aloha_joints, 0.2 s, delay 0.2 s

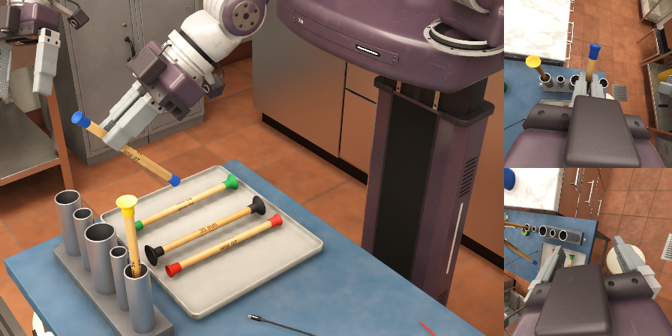R joints 12 41 19 70 55 39 -70, 641 -191 1095, 45 43 -78, 36 -89 -28, 94. L joints -13 25 27 94 -1 -17 12, 616 61 1120, 76 -18 -63, -11 -98 15, 10. Torso joints 829. Base. Camera 922 736 1554, -51 -65 -56, -78 62 -1
[-0.224, 0.437, 0.475, 1.635, -0.017, -0.298, 0.203, 0.11, 0.202, 0.719, 0.337, 1.222, 0.958, 0.678, -1.216, 1.00, 0.829, 0.000, 0.000, 0.000]

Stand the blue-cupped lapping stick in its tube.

[-0.144, 0.501, 0.525, 1.585, 0.012, -0.667, 0.056, 0.00, 0.201, 0.718, 0.348, 1.212, 0.958, 0.677, -1.216, 1.00, 0.831, 0.000, 0.000, 0.000]
